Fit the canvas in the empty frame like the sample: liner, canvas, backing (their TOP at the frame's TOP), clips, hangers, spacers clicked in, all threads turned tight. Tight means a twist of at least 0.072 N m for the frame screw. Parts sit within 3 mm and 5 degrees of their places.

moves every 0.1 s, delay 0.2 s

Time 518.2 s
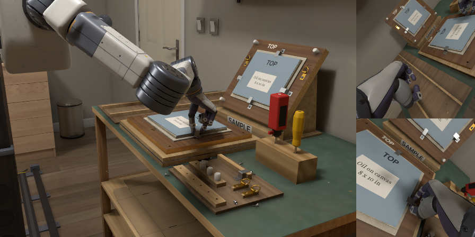C518 R516604545480598494588521543005t515532624i515562625m507543569r490541561l479540555e491548455 L446573650500600500400500497005t518467606i518439608m506457574r490460566l478461560e340519662

R501501499499500503500
R501503499498500505500
R501503501499500504500
R500502502
hold
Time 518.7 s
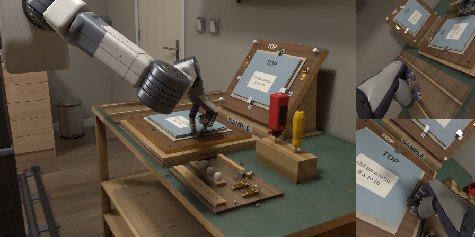C518 R516605545476597492587525543005t515532624i515562625m507543569r490541561l479540555e491547455 L446573650500600500400500497005t518467606i518439608m506457574r490460566l478461560e340518662

hold
R500501500
R501502501
R502502501
R502501501
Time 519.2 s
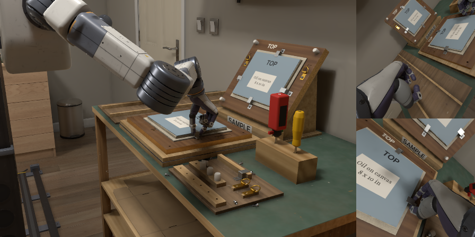C518 R516605545475597492587526543005t515532624i515562625m507543569r490541561l479540555e491548456 L446573650500600500400500497005t518467606i518439608m506457574r490460566l478461560e340518662

R501500500501500498500
R499500500502500495500
R498501499502500494500
R498501499503500495500
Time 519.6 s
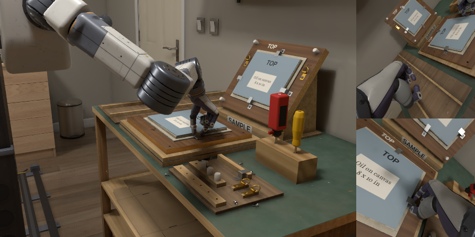C518 R517606546476597493587525543005t515532624i515562625m507543569r490541561l479540555e491548456 L446573650500600500400500497005t518467606i518439608m506457574r490460566l478461560e340518662

R499500499503500495500
R499500499503500494500
R498501499503500494500
R498501499502500494500e498499494
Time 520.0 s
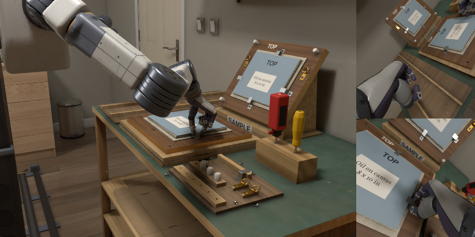C518 R516606546484599497588516544005t515532624i515562625m507543569r490541561l479540555e490549454 L446573650500600500400500497005t518467606i518439608m506457574r490460566l478461560e340518662

R499501499502500494500
R499500499503500495500
R499501498
hold
